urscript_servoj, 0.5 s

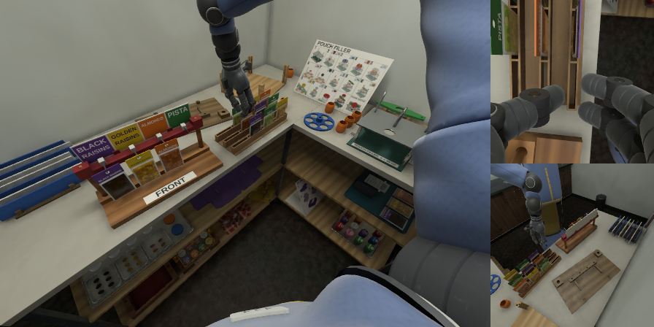R joints 127 26 -132 103 -69 19 -47, 794 -233 196, 7 -19 -98, -91 -42 2, 14, tips 0 -19 176, 15 18 178, -15 17 178. Torso joints 640. Base. Camera 132 -29 635, 64 -21 -73, -32 -95 0
servoj([2.2196, 0.4609, -2.3101, 1.7974, -1.2061, 0.3354, -0.8276])
rq_move(232)
set_thumb([0.000, -0.019, 0.176])
set_index([0.015, 0.018, 0.178])
set_middle([-0.015, 0.017, 0.178])
set_torso([0.640])
set_base([0.000, 0.000, 0.0000])

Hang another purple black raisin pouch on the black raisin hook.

servoj([2.1679, 0.5238, -2.3333, 1.7687, -1.1885, 0.2628, -0.9191])
set_index([0.015, 0.017, 0.178])
